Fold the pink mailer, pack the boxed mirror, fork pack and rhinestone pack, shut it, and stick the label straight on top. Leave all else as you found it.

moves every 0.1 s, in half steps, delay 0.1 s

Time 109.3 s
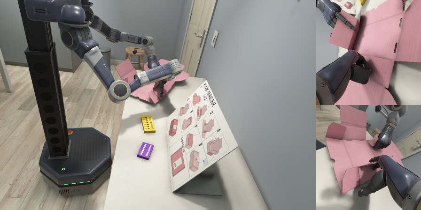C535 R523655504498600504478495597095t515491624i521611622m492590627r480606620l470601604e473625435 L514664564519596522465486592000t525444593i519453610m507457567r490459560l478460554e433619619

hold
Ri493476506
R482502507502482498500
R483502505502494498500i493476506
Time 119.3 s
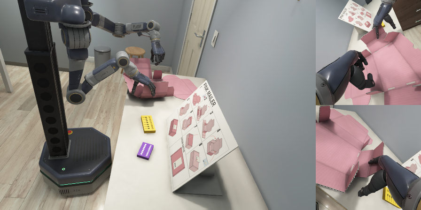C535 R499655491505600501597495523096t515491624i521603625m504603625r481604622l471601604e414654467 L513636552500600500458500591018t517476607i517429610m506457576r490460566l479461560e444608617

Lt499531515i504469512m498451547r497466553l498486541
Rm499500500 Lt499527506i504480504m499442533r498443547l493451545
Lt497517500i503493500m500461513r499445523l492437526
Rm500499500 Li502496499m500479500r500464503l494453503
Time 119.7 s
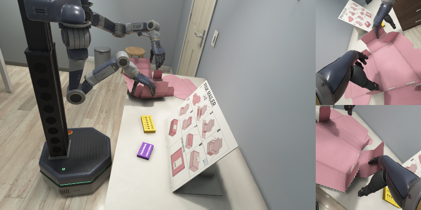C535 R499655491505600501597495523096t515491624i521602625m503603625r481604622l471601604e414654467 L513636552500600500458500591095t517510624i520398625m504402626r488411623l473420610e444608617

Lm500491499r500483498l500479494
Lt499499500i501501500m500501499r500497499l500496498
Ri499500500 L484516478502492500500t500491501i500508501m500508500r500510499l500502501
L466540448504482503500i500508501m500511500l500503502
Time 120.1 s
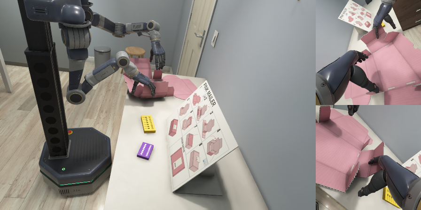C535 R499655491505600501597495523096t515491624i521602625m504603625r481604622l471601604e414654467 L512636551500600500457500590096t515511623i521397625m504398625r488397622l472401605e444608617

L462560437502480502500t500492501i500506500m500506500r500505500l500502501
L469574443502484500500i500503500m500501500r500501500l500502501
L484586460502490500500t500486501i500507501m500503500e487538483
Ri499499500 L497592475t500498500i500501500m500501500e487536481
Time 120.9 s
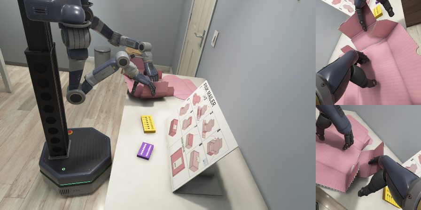C535 R499655491505600501597495523096t515491624i521602625m504603626r481604622l471601604e414654467 L506667536498600502445497584071t515494625i521409625m504408625r488406621l472405607e439623611

Ri499495502 L498526500
R498502500i499495501
Ri499494502
Li500498501m499496502
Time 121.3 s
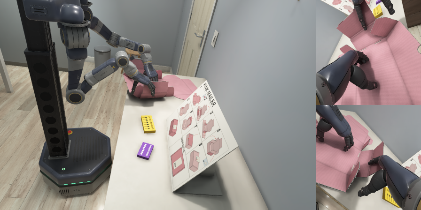C535 R499655491505600501597494523095t515491624i521599626m504604625r481604622l471601604e414654467 L506669536500600500445500584076t515499624i521408625m504409624r488406621l472405607e437625610

Rm501499500 Li500497501
Ri500496501 Lm499495502
R500486498i500497500 Lt500500501i500496500m499494502
R500468498i500498500 L498524502
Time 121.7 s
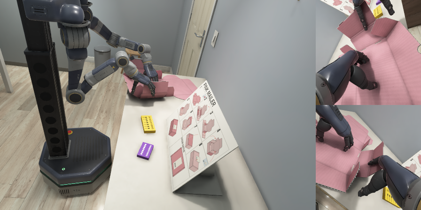C535 R499655492505600501597495522094t515491624i521597627m504603625r481604622l471601604e414654467 L506669536501600499445501584075t515499624i521409626m504409625r488406621l472405607e437625610

R501456496i499502499 Li500496499m499494501
R501450496i499507498 Li500500499m499493501
R502444498i498510497 Li500499500m500495501
R504440499i498511497 Lt500493501i500503501m500498501
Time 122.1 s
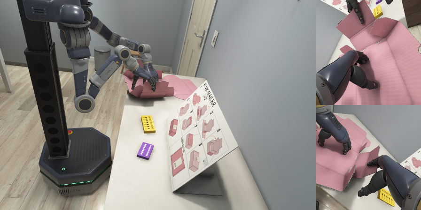C535 R498646491505600501597495523092t515491624i522593628m504603625r481604622l471601604e430652447 L506669535500600500445500584078t515500625i521405625m504410624r488406621l472405607e437625610

R509432498i498511497 Lt500488500i500506501m500500501
R511424498i498510496e608446471 Lt500487500
R508442500i498507497m500501499 Lt501482500i500509501m500502501
Ri500501500 Lt501485500i500508501m500501501
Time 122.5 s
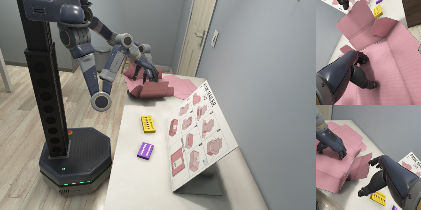C535 R500631491505600501597495523096t515491624i520603625m505603625r481604622l471601604e452642439 L507669535500600500445500584076t515498625i521405625m504410624r488406621l472405607e438625610

Ri501500500m499500500 Lt500490501i500506501m500500501
Ri502500500 Lt500494500i500505500m500499501
R500500500 L495524505504500503500t500497500i500504500m500498501
Lt500499500i500503500
R500498500
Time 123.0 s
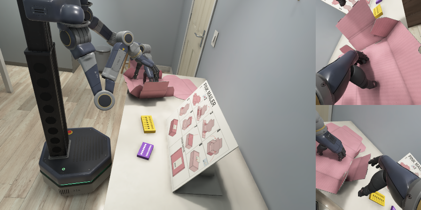C535 R500629491505600501597495523096t515491624i521603625m504603625r481604622l471601604e456640439 L507669535500600501445500584074t515497624i521405625m505410624r488406621l472405607e438625610

R500498498 Lt500500501m499497501
Lt500501500
hold
L495524505
hold
L495512505t500502500i500502500
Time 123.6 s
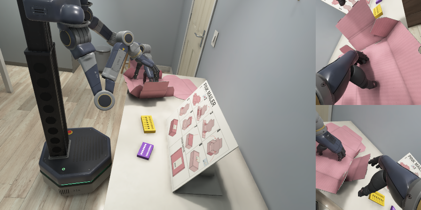C535 R501629490505600501597495523096t515491624i521603625m504603625r481604622l471601604e456640438 L507669535500600501445500584074t515497624i521406625m504410624r488406621l472405607e438625610

L495472505
L498430512e517466516
L501404525t500502500i500500501m500499500e518454524
L500406539500500500500i500499500e509458528
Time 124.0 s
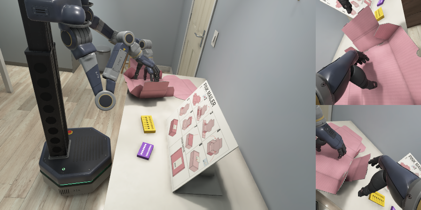C535 R501629490505600501597495523096t515491624i521603625m504603625r481604622l471601604e456640439 L507659538499600502445498584076t515498625i521407625m504407625r488406621l472405607e439621612

L503414554498502500500e500462531
L506418560e494464529
L507422565498502500500e494464527
L505432556498502500500e495468524
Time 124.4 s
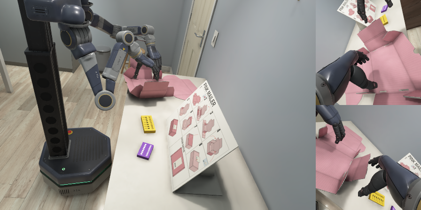C535 R501629490505600501597495523096t515491624i521603625m504603625r481604622l471601604e456640438 L508638551500600500446500584078t515500625i521406625m504407625r488406621l472405607e439611620

L502462531
L500488508500500500500
L498500498
hold
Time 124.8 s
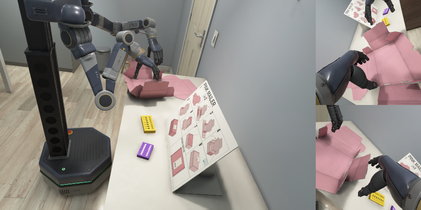C535 R501629490505600501597495523096t515491624i521603625m504603625r481604622l471601604e456640438 L509633555500600500447500585078t515500625i521406625m504407625r488406621l472405607e439608622

hold
Lt501502500i499498500m500509499r500504500
Lt500506500i497493500m500527489r499520496l502512503
Lt500510499i495490499m501545468r501544478l505540498
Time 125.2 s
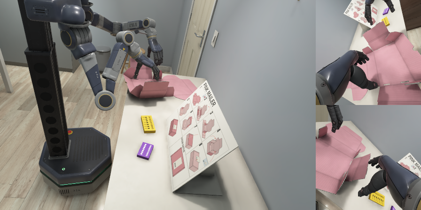C535 R501629490505600501597495523096t515491624i521603625m504603625r481604622l471601604e456640438 L509633555500600500447500585077t515501625i521405625m504412624r488408621l472405607e439608622

Lt500510499i495491499m502538454r502548455l507555474
Lm502521463r502531452l505540455
Lm501505481r501511472l501515459
Lm501501494r501501491l500500479
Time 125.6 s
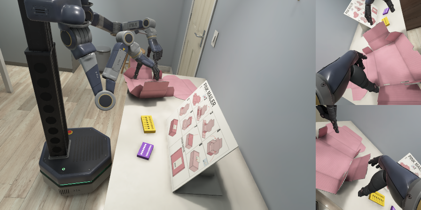C535 R501629490505600501597495523096t515491624i521603625m504603625r481604622l471601604e456640438 L509633555500600500447500585071t515511623i515396624m506456578r490460574l479463575e439608622

Lr500500498l500499492
Lr500499495l501500496
Lr500500498l501500498
Lr500500498l500500498
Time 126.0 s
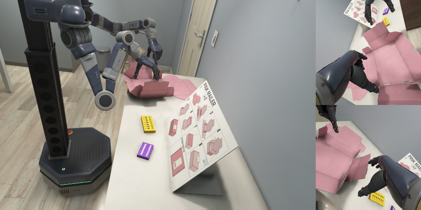C535 R501629490505600501597495523096t515491624i521603625m504603625r481604622l471601604e456640438 L509633555500600500447500585071t515512623i515396624m506456575r490460568l479461561e439608622

Lr500500499l500500499
hold
B496494506
B488483518
B482474528
B482473528
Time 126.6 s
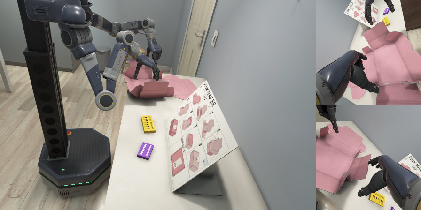C535 R500629491505600500597495525096t515491624i521603625m504603625r481604622l471601604e457640436 L507634556500600499444500583071t515512623i515396624m506456575r490460566l479461560e435608619

B488481519
hold
hold
hold
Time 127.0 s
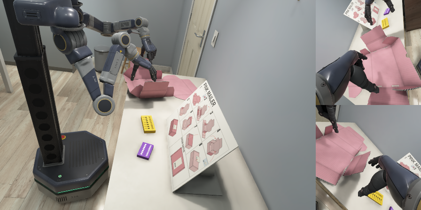C535 R497629485505600502595495530096t515491624i521603625m504603625r481604622l471601604e458640431 L499633550500600501440500580071t515512623i515396624m506456575r490460566l479461560e425608612

hold
hold
hold
hold
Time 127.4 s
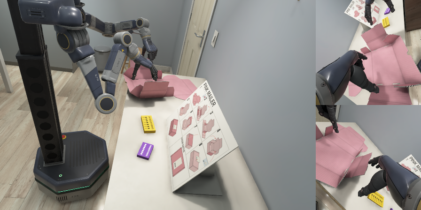C535 R498629488505600501595495531096t515491624i521603625m504603625r481604622l471601604e458640432 L500633553500600500440500580071t515512623i515396624m506456575r490460566l479461560e425609613

hold
hold
hold
hold
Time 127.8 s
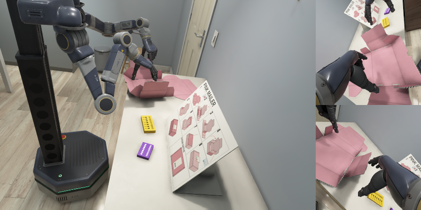C535 R498629487505600501595495530096t515491624i521603625m504603625r481604622l471601604e458640432 L500633552500600500440500580071t515512623i515396624m506456575r490460566l479461560e425608613

hold
hold
hold
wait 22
R504498522499480502500t500503500i500497500m500497500r501497500 L532512526502506501500t500494502i500502501
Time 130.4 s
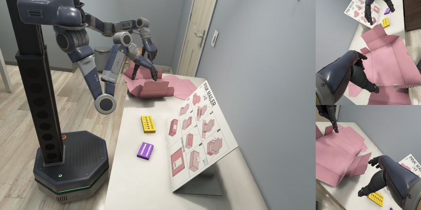C535 R498629487505600501595495530096t515491624i521603625m504603625r481604622l471601604e458640432 L500633552500600500440500580071t515512623i515396624m506456575r490460566l479461560e425608613

R512498545499462502500t500506500i500494500m500495500r501490500l502495502 L567526551504512501500t500485501i500511501
R518500553498456501500t500506500i500494500m500495500r501495500l502494503 L579532558503514503500t500484499i500512501
R516500553498454501500t500506500i500494500m500495500r500495500 L576530560504514501500t500488496i500512496
R512498551499454502500t500502500i500499500m501500500r500497500l501498501 L575528559504512499500t500492492i500510489e554470466
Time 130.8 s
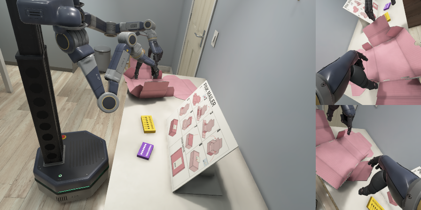C535 R500629495503600501586497551086t515497624i521597625m504598625r483597622l472597606e462638433 L512638561498600502446498584052t515499624i515406626m506456575r490460566l479461560e432606609

R511498549499456502500t500511501i500494501m500497500 L570526554506512502500t501489485i501512483e559462455
R511502549499456502500t500501500i500498500m500497500 L542516533t501490486i501510486e541474466
R511508547499456502500i500499500 L514504510t501489490i501510492
R508514546499456502500r499499500 Lt501489496i501510498
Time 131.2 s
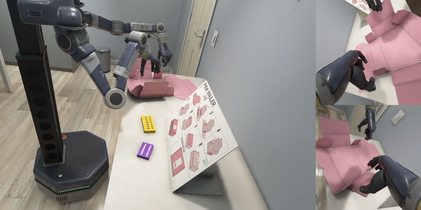C535 R504630508501600500559500580075t515503625i521592626m504594625r483595621l472594607e470632435 L527644572497600504453495588029t517484608i516423608m506456575r490460566l479461560e443600601

R502522542499456502500 L496498501501500498500t500494499i500505500
R502532538500454500500 Lt500498500i501505500
R500538535500454500500 Li500502500
R498540535498456499500e511492512
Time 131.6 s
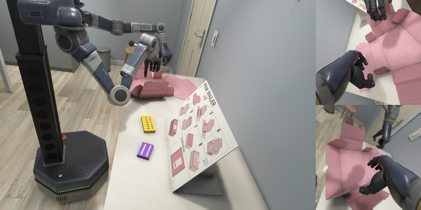C535 R505635516500600499532501595078t515501624i521593625m504594625r483595621l472594607e472631438 L526644572498600505453495588018t517477606i517430608m506456575r490460566l479461560e442600601

R499542533498458499500 L498498499t500497500
R502556530500466500500 Lt500496499i501504499m500500499r500500499
R502576523500478500500 Lt500498500i500501500m499500500
R503588520500488500500 Lt500496499i500504499m500500499
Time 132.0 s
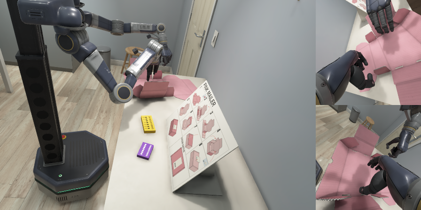C535 R505645523500600497502503600078t515501624i521593625m504594625r483595621l472594607e473631441 L527644572498600505453495588015t517475606i517433607m507456574r490460566l479461560e442600601

R504592516500494500500 Lt500499500i499498500m500500501
R502576509501496498500
R499554504 Lt500501501m500500501
R499540502 Lt500501500
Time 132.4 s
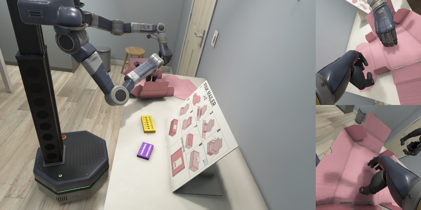C535 R506666527500600497494503600078t515501624i521593625m504594625r483595621l472594607e467637444 L527644572498600505453495588013t517473606i517433607m506457575r490460566l479461559e442600601

R500534500e492504498
R499528498 Li500500501
R499528498
R499526498493500502500m500502501
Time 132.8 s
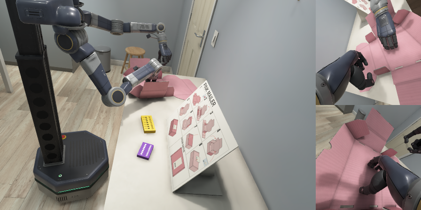C535 R506669528501600500495500600077t515500624i521593625m504592624r483595621l472594607e466637443 L526643572498600505453495588014t517473606i517432607m506457575r490460566l479461559e443600601

hold
hold
Rm499504502
Rt500501501i499502500
L501500502
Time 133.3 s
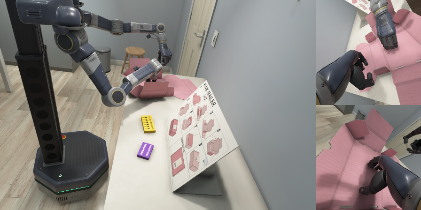C535 R507669528501600501494499600077t515500624i521592625m504591625r483595621l472594607e466638443 L526644572498600505453495588014t517473606i517432608m506457575r490460566l479461559e443600601

Rm499505502
hold
Rt499501500m499506502
hold
Rm499507502 L502514501
Ri500502500 L502542499
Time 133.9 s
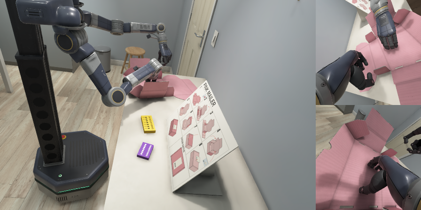C535 R506669528501600500494500600077t515500625i521593625m504591625r483595621l472594607e466637443 L526644572498600505453495588014t517473606i517432608m506457575r490460566l479461559e443600601

Rm498508502 L501560496
Ri500502500 L501556498
L502546501
Rm498509503 L500542500
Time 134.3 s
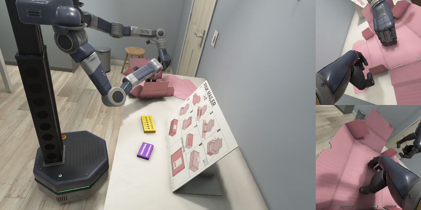C535 R506669528501600500494500600078t515500625i521594626m504592625r483595621l472594607e466637443 L527655572498600505453495588014t517473606i517432608m506457575r490460566l479461559e443606598

L500534500
Ri500499500 L500518500
Rm498510502
hold
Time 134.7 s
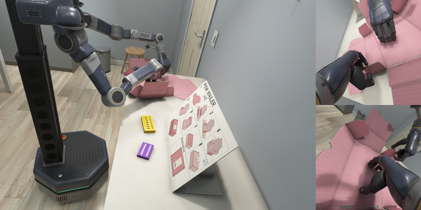C535 R506669528501600501494499600078t515500625i521594626m504591625r483595621l472594607e466638443 L527661572498600505453495588014t517473606i517432608m506457574r490460566l479461559e443607597

Ri500499500m498511502
hold
Rt499501499m498512501
R499528498 Lt501495500i501505499
Rm498512501
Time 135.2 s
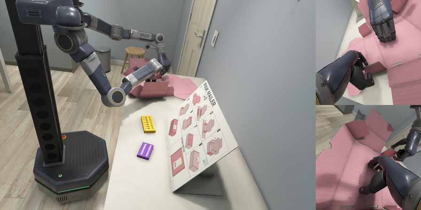C535 R506669528501600501494499600077t515500624i521593625m504592625r483595621l472594607e466638443 L527661572498600505453495588014t517473606i517432608m506457574r490460566l479461559e443608597

Rm498512502 Li500505500
Rm498512502 Li500505500
Rm497513502 Li500505500
Rt499501501 Lt500499500i501505500
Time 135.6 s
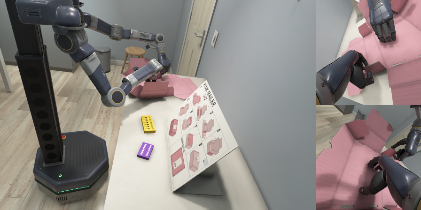C535 R506669528501600501494499600077t515500624i521593625m504592625r483595621l472594607e466638443 L527661572498600505453495588006t518468606i518439608m506457574r490460566l479461559e443607597

Lt500497500i501505500
Lt500496500i501505500
Rt499500500m497514501 Li500505500
Lt499497500i500505500
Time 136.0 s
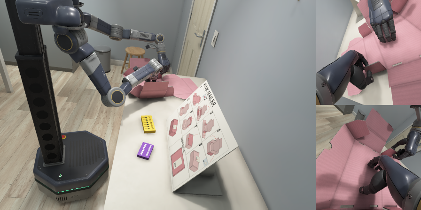C535 R506669528501600501494499600077t515501625i521593625m504592625r483595621l472594607e466638443 L527661572498600505453495588000t518465606i519445608m506457574r490460566l479461559e443607597

Lt500497500i499500500
Lt500497500i500499500
Rm497515501 Lt500502500i500501500
Lt501494496i502509495m500500498l500500499
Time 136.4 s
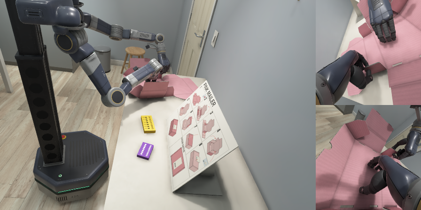C535 R506669528501600501494499600077t515501624i521593625m504592625r483595621l472594607e466638443 L527661572498600505453495588000t518463606i519446608m506457574r490460566l479461559e443607597

Lt502485490i504517489m500500497r500500497l501500497
Rm497516501 Lt503481487i504518485m500500497
Rt499499500 Lt502485491i503515490m500500497r500500497l501499497
Lt502486491i503514490m500500497r500500497l501499497
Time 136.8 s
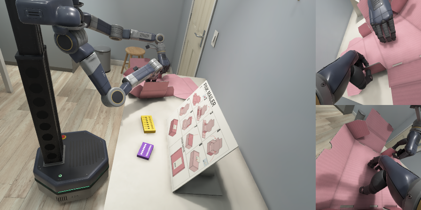C535 R506669527501600501494499600077t515501624i521593625m504592625r483595621l472594607e466638443 L526661571498600505453495588000t517463606i519448608m506456572r490460563l479461557e443608597

Lt503484490i504516488m500500497
Lt503482488i504518486m500500497r500500497l500500498
Rm497517500 Lt504480486i505519484m500500497r500499497l500500498
Lt504479485i505520483m500500497l500500498
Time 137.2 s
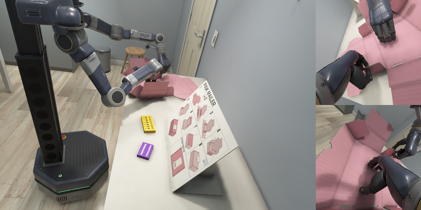C535 R506669527501600501494499600077t515501624i521593625m504592625r483595621l472594607e466638443 L526661571498600505453495588000t517462606i519448608m507456568r490460560l479460554e443608597

Lm500500497r500499498l500499498
Lm500500497r500499498
Rt500498500
L496498501502500499500
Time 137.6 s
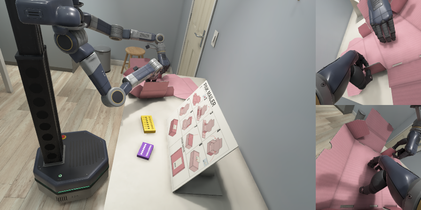C535 R506669527501600501494499600078t515501624i521593625m504594625r483595621l472594607e466638443 L526661571498600505453495588000t517462606i519448608m507456564r490459557l479459552e443608597

L484488499504502495500m500499499r499499499l500499499
Rt499498500m498514501 L472482496504504493500e467506534
Rm498513501 L464482494506506493500
Rm498512501 L462486493506506493500
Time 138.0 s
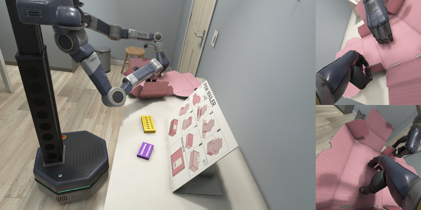C535 R507669528501600500494500600079t516501625i521593625m503596625r483595621l472594607e466637443 L524659571502600507455495589000t518462606i519448608m507455563r490458556l478458551e438609601

Rt499497500 L461490491506506493500
Rt500502500i500498500m500504501r501499500 L461494491508506494500
Rt500510501i500495501m500498501r502499500 L461498491507506496500
Rt500517500i500491500m500495500 L461502491506506495500
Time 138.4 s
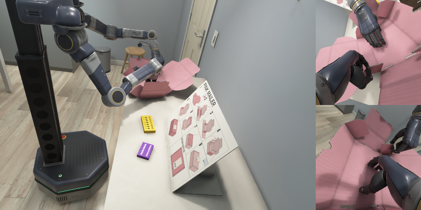C535 R507669528501600501494500600079t515501625i521593625m504596625r483595621l472594607e466637443 L516656569509599512459493591000t518462606i519448608m507455563r490458556l478458551e431612607

Rt500519500i500491501m500494501r502499500 L459508490506506493500
L459512490508504494500e468512516
Rt500514500i500493501m500495501 L462516489507504496500
Rt500507500i500496500r501500500 L464520489507506496500
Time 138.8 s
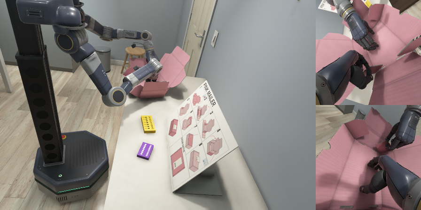C535 R507668528501600500494500600073t515506625i521591626m504595625r486594621l473594607e467637443 L507657567516597517463490592000t519462606i519448608m507455563r490458556l478458551e422616611

Rt500503500i500498500 L465524490507506496500
Rt501500500i500499500m500497500r501500500 L469528491507504496500
Rt500499500 L477528493
Rt500498500i500501500r501500500 L485526496
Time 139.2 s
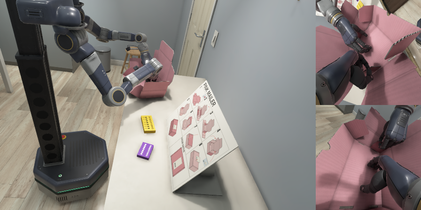C535 R507669528501600500494500600072t515506625i521591626m504595625r486594621l473594607e467637443 L502661565521596521466488593000t520462606i519448607m507455563r490458556l478458551e417619611

Rt500497500 L488526497
Rm500498501 L490528497
Rt500496500 L492530500
L492532500
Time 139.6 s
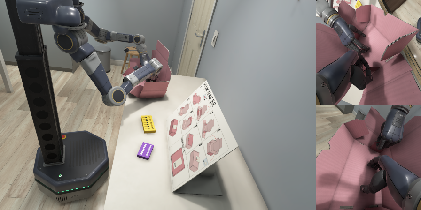C535 R507669528501600500494500600072t515506625i521591625m504595625r487594621l473594607e467637443 L501663564522595521465488593000t517463605i519449606m507455563r490458556l478458551e415621611

Ri500501500
hold
Li504519487r500499500
hold
R498508493t501495500i500502500m500499501r500501500l500501500
R496466491t501491501i500506501m500502501r500504501l500504498
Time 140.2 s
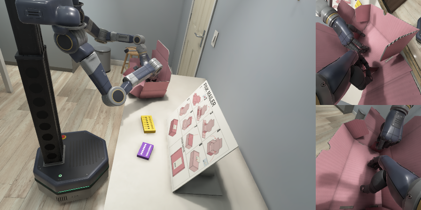C535 R507669528501600500494500600072t514506625i521591625m504595625r487594621l473594607e467637443 L501663564522595521465488593000t517464605i520449605m507455563r490457556l478458551e415621611

R493422488498508501500t500489500i500508501m500505501r500508500l500506497
R485396479500522500500t500490499i500508500m500507500r500508500l499507497
R480402467502534501500i500505499
R485412458504538501500l500502499e497494474
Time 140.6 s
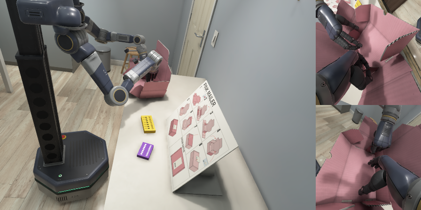C535 R505655525500600499502501600092t515494625i521601626m504600626r487601622l472600605e469635442 L501663564522595521465488593000t517464605i520449605m507455563r490457556l478458551e415621611

R491424452505542504500m500501500e496494472
R497436447505546506500
R497442445504546507500
R500444444505546506500
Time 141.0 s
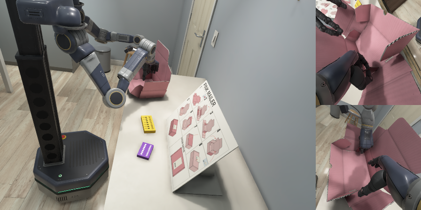C535 R503636513498600504538498592096t515491624i521601626m504603626r487603622l472602604e467635435 L501663564522595521465487593000t517464605i520449605m507455563r490457556l478458551e415621611

R501452440507548506500
R501466434506548508500
R500482427504546507500
R502500421505546506500
